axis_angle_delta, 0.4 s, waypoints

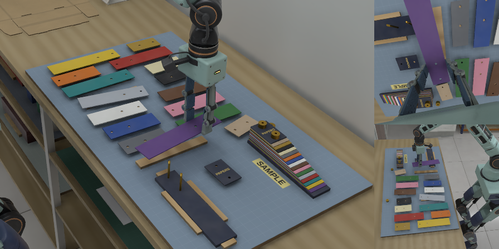R 508 -255 107, 1 -1 -100, -14 99 -1, 49. Base. Camera -142 -1113 894, 47 65 -60, 83 -55 5

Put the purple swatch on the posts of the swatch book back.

position: -3.7 -3.1 0.4; rotation: 0.00 0.02 1.00 26.8; gripper: 4.5
base: 0.0 0.0 0.0
